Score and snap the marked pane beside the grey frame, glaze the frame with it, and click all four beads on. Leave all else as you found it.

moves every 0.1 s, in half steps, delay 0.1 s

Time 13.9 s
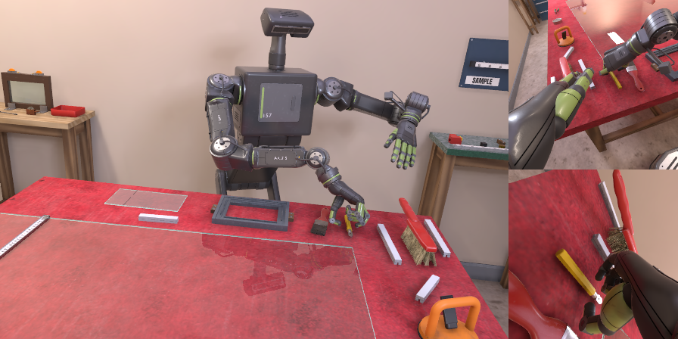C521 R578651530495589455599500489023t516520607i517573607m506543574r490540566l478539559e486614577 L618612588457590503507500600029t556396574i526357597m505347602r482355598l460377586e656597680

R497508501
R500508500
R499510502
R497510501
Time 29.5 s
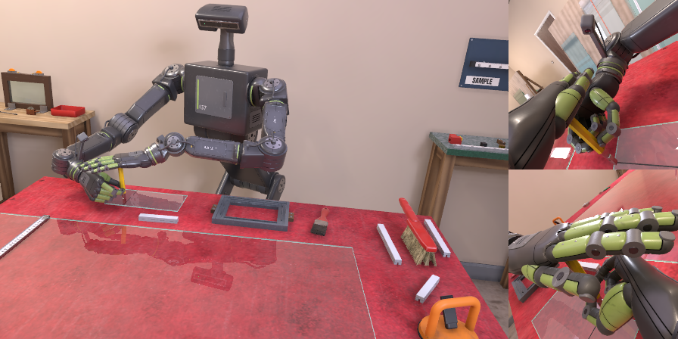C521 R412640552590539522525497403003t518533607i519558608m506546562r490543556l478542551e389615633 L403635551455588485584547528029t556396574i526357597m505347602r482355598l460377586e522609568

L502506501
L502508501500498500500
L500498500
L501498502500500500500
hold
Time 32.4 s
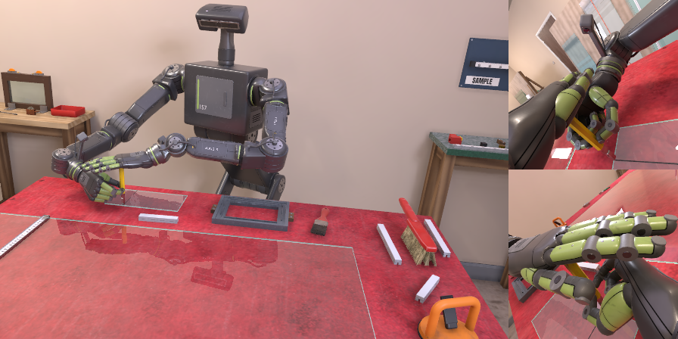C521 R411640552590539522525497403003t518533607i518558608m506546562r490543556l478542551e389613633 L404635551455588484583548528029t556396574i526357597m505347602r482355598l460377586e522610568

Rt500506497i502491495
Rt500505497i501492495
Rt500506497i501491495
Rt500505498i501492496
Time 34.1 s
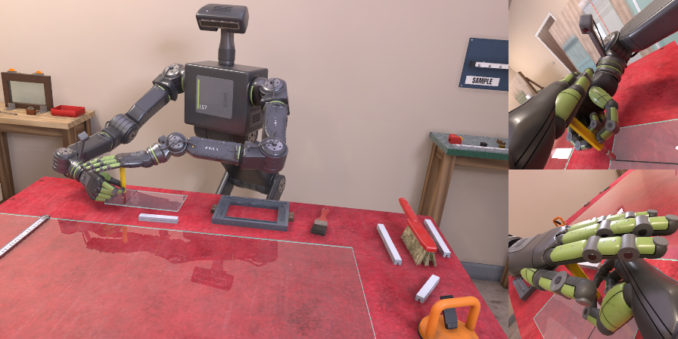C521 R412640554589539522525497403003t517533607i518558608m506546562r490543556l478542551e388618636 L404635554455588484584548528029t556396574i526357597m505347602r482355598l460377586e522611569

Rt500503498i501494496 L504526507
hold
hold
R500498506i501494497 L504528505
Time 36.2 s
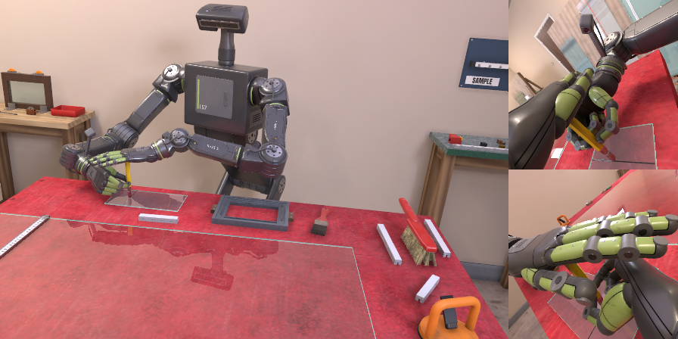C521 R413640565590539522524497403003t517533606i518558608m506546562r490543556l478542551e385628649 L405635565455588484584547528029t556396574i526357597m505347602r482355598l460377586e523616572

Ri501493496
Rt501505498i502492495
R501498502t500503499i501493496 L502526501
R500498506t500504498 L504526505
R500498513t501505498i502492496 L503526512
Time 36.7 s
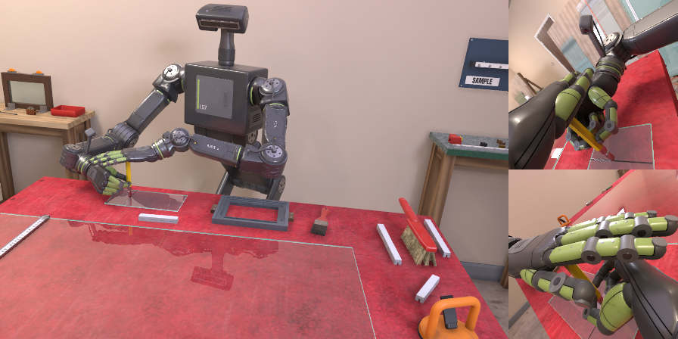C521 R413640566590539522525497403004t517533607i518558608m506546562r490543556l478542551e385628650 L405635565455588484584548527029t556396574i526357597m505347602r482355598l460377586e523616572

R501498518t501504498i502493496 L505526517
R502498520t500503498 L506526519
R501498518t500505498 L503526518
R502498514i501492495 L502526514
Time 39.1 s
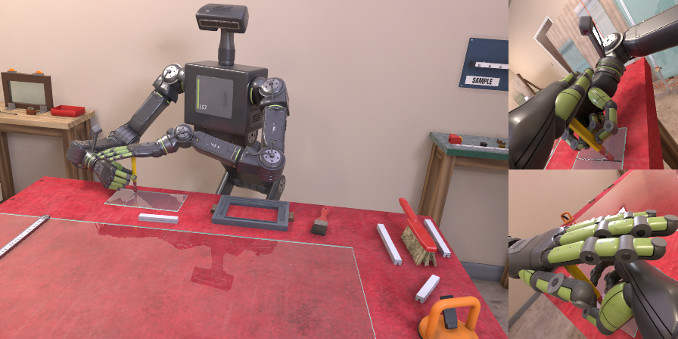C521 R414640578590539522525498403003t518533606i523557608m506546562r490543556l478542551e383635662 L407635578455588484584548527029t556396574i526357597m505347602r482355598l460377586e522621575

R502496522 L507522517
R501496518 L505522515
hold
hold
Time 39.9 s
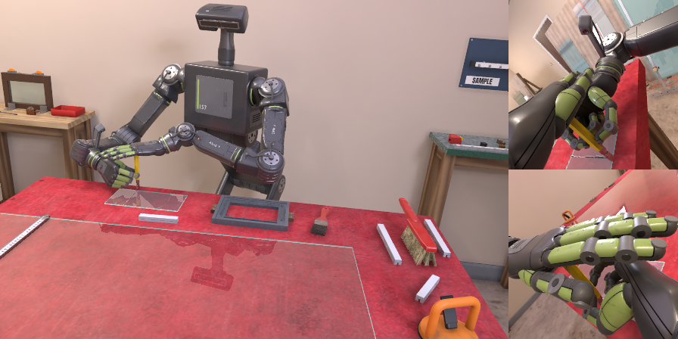C521 R415641582590539522525498403003t518534607i524557608m506546562r490543556l478542551e382636666 L408635581456588484584547528029t556396574i526357597m505347602r482355598l460377586e522622576

R499484502 L500474500
R501482502t502510495i497488493 L500458500
R502482499499500502500t503508496i497490494 L504448499
R505480490495498510500t503505498i496494497 L524460495504498501500
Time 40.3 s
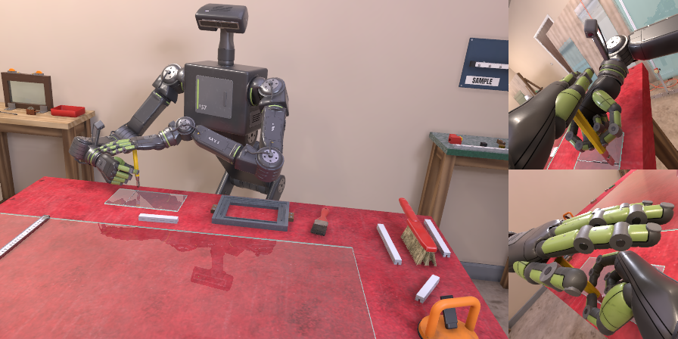C521 R415637582589539522525497403002t518534607i524556607m506546562r490543556l478542551e381636666 L408628581456588485584547528029t556396574i526357597m505347602r482355598l460377586e520619574

R510478476487496520500t502504498i496495498 L548478486510496499500
R516474462480492533500i499495498 L572486475515492495500e567474487
R519474453477490542500 L589486470519490494500
R518476449476488547500t500505497 L597484467521490494500
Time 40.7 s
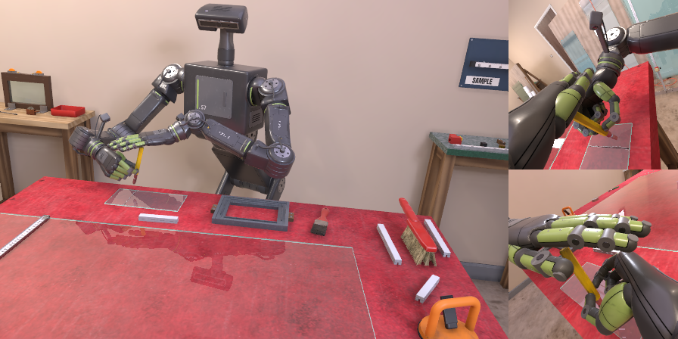C521 R416633574577561520531492405004t519533607i518557608m506546562r490543556l478542551e380630657 L422624576459591492583541537029t556396574i526357597m505347602r482355598l460377586e534614571

R519480451476490547500t500507496i501494496 L597482467521492494500
R519484453474490545500t500508496i501493496 L595482468521492494500
R519488453474488545500t501509495i502492495 L595484468521490494500
R519490453474490547500t501510495i502491495 L595484468521490494500
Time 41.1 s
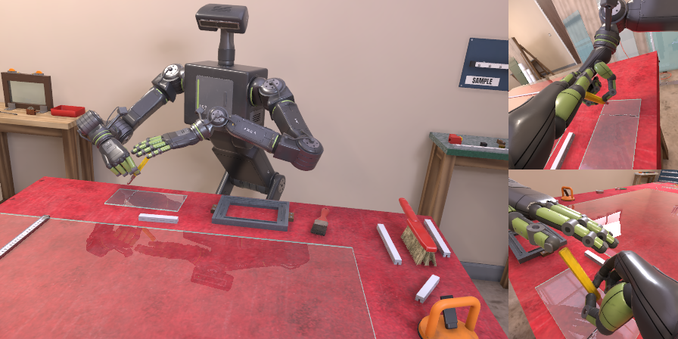C521 R419631562549586513543489410003t519533607i518557607m506546562r490543556l478542551e380621646 L443621568463593503582531549029t556396574i526357597m505347602r482355598l460377586e554605573

R519494453474490545500t501511494i502490495 L595484468521490494500
R519498453474488545500 L593484469521492494500
R519502453474490545500 L593486469521492492500
R520504455474490545500 L593486469521490494500
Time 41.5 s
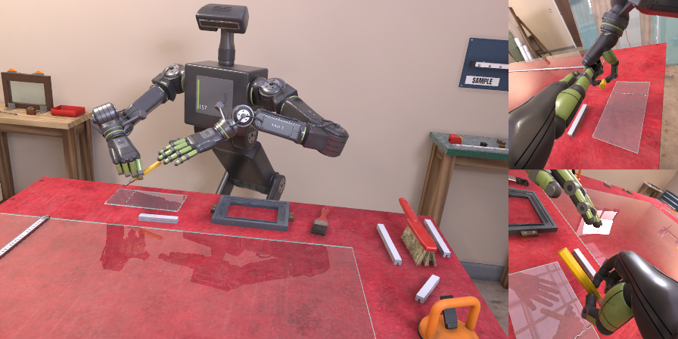C521 R422632550516599499554490416003t519533607i519557608m506546562r490543556l478542551e384614637 L464618561467593515579518558029t556396574i526357597m505347602r482355598l460377586e572595580

R518510455476490545500 L593484470521490494500
R518514455476488545500 L593484470521490494500
R519516457475488543500 L592484471521492494500
R515516464477492536500 L576486476517494495500
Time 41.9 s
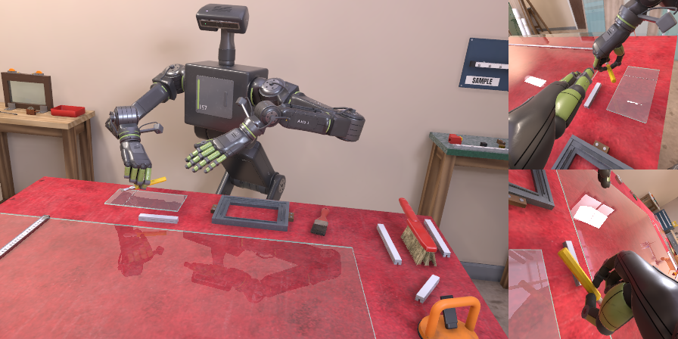C521 R425635539483597482563497422003t519533607i519557608m506546562r490543556l478542551e389611631 L484615554470591527575505566029t556396574i526357597m505347602r482355598l460377586e585585589

R511514474483494528500 L553490482512494497500
R505508488492496515500t500509495i501492496 L527494492505496496500
Rt500506497i501495498
Rt500504497i501496498
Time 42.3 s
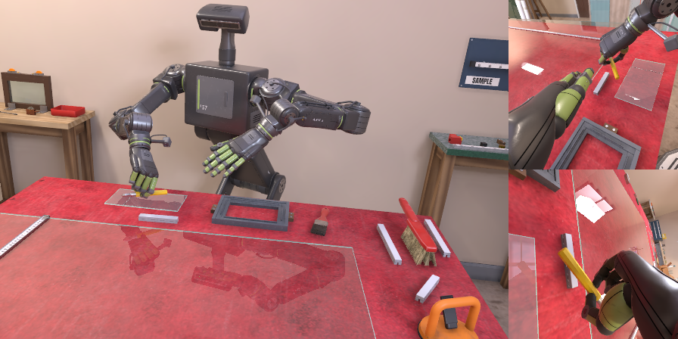C521 R425637535471592475566500424003t519533607i518557608m506546562r490543556l478542551e392610629 L492614551471590532573500568029t556396574i526357597m505347602r482355598l460377586e587582592

R499498502
hold
hold
hold
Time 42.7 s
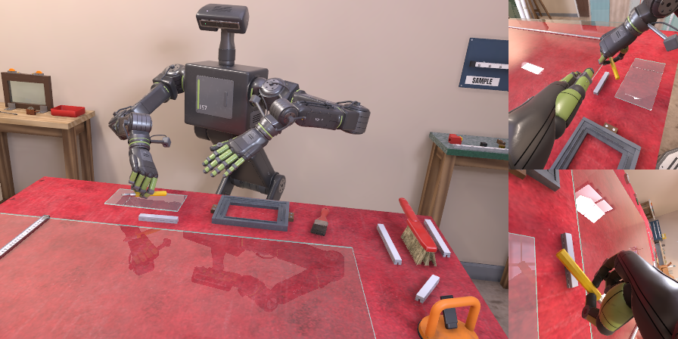C521 R425637535471592475565500424003t519533606i519558608m506546562r490543556l478542551e392610629 L492614551471590531573500568029t556396574i526357597m505347602r482355598l460377586e587583592

hold
R499496504
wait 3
B500501503
B500504510
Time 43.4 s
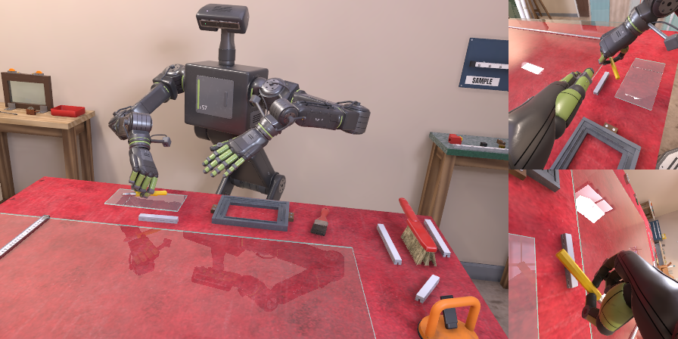C521 R425637535471592475566500424003t519533606i519558608m506546562r490543556l478542551e392610629 L492614551471590531573500568029t556396574i526357597m505347602r482355598l460377586e587583592

L499498502 B500508522
B500512534
B499516544
B499520553
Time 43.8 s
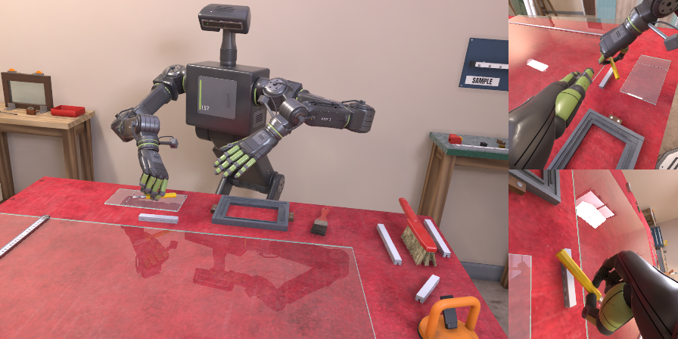C521 R436637531473592473570500429003t519533606i519558608m506546562r490543556l478542551e397610623 L501614550469590530569500572029t556396574i526357597m505347602r482355598l460377586e595583597

B499523561
L501498504 B498525568
B498527573
B498528576
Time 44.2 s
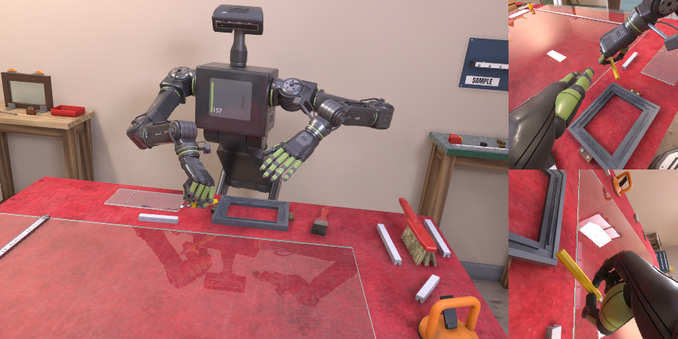C521 R478637520479592468583500445003t519533606i519558608m506546562r490543556l478542551e424610600 L537614553464590523553500585029t556396574i526357597m505347602r482355598l460377586e622582622

B498528578
B497528578
B498528576
B498527571
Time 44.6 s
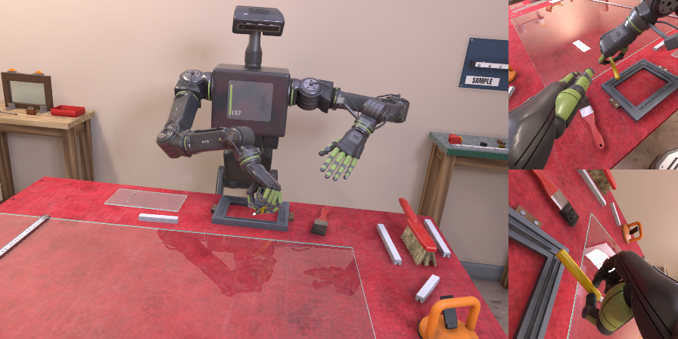C521 R526637520487592464594500466003t519533606i519558608m506546562r490543556l478542551e454610584 L576614566459590513531500595029t556396574i526357597m505347602r482355598l460377586e642582652

B498524566
B499521559
B499518550
R496498500 B499515540
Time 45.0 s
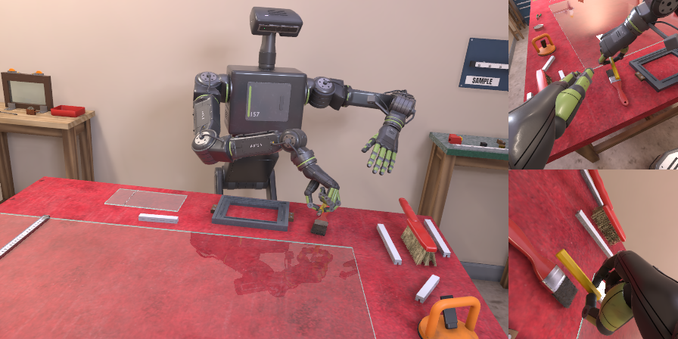C521 R564637528494592462599500484003t519533606i519558608m506546562r490543556l478542551e480610577 L605614583457590505512500599029t556396574i526357597m505347602r482355598l460377586e652583678

B500511530
B500507519
B500503508
hold
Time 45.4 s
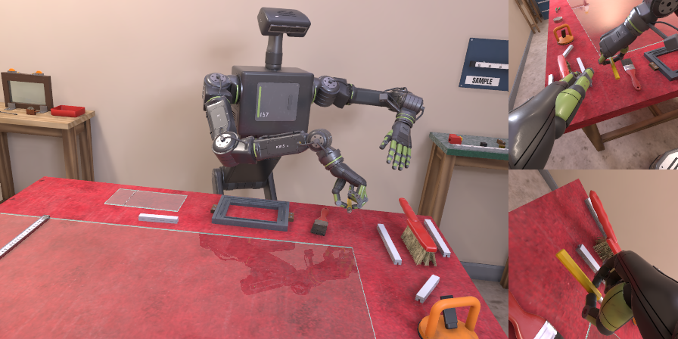C521 R580637533497592462600500492003t519533606i519558608m506546562r490543556l478542551e489610576 L616614591457590502504500600029t556396574i526357597m505347602r482355598l460377586e655583687

hold
hold
Rt499504498i501494497
hold
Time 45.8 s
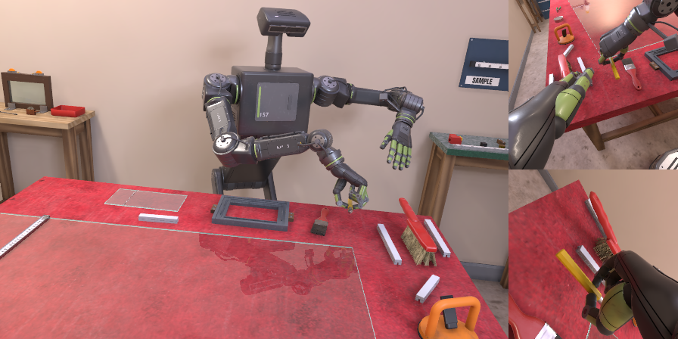C521 R579637533497592462600500492003t519533606i519558608m506546562r490543556l478542551e489610576 L615614591457590502505500600029t556396574i526357597m505347602r482355598l460377586e654583687

hold
hold
R501518503505500498500
R507540504512500499500
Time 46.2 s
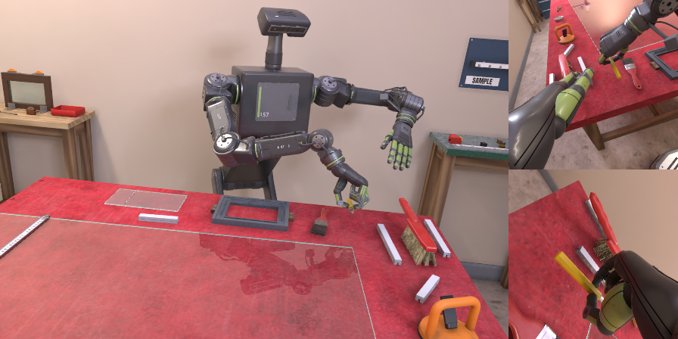C521 R580638533497592462600500492003t517533607i519558608m506546562r490543556l478542551e489611577 L615614591457590502504500600029t556396574i526357597m505347602r482355598l460377586e654583687

R509550505512500499500
R509550505510500499500
R504542505
R499528502503500499500
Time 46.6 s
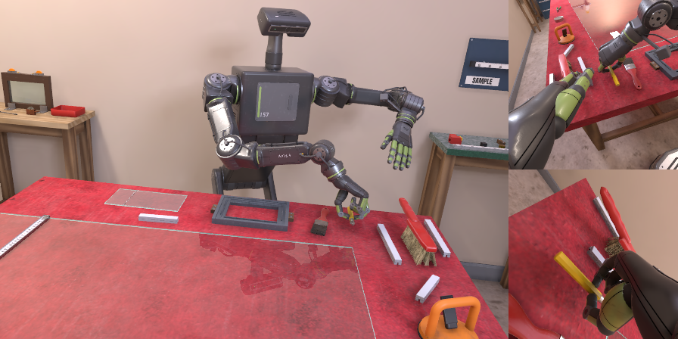C521 R582649534498595470600500492003t517533607i519558608m506546562r490543556l478542551e492614579 L615614591457590502505500600029t556396574i526357597m505347602r482355598l460377586e654583687

R497518501
R497512501
R497506501
hold
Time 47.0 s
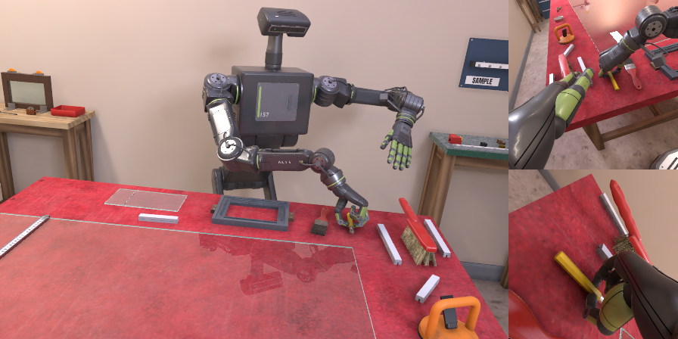C521 R582653534498596471600500492003t517533607i519558608m506546562r490543556l478542551e492616580 L615614591457590502505500600029t556396574i526357597m505347602r482355598l460377586e654583687

hold
Rt500502499i500497499
Rt501500500i500499500
Rt500498500i500502500
Rt500495500i500504499
Rt499491499i499510499m500499503r500499502l500499501
Rm500498507r500500504l501497503
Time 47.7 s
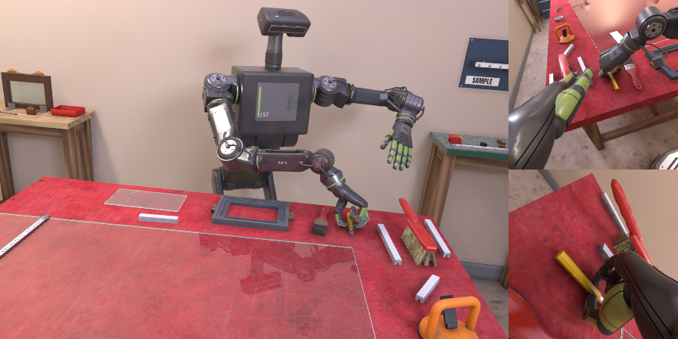C521 R582653534498596471600500492007t517531607i519560608m506546562r490543556l478542551e492616580 L615614591457590502505500600029t556396574i526357597m505347602r482355598l460377586e654583687

Rt500498500i499505500m500498507r500499504l501498505
Rm500499507r500498506l501499503
Rm500500505r500498505l500500502
Rr500499504l500500502
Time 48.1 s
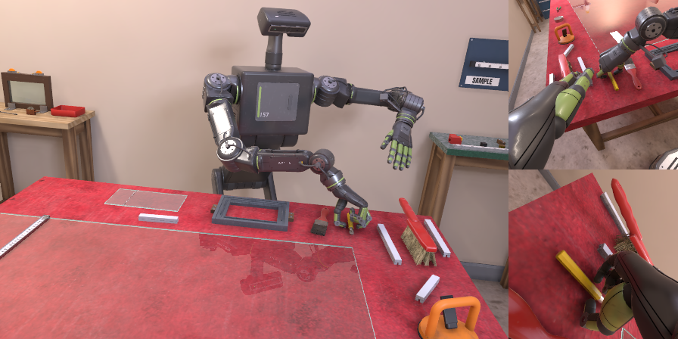C521 R582653534498596471600500492015t517526607i517568607m506543571r490541562l479539555e492616580 L615614591457590502505500600029t556396574i526357597m505347602r482355598l460377586e654583687

Rm500500502
Rm500500501r500500502l501500502
R497486501l501500502
R497462501
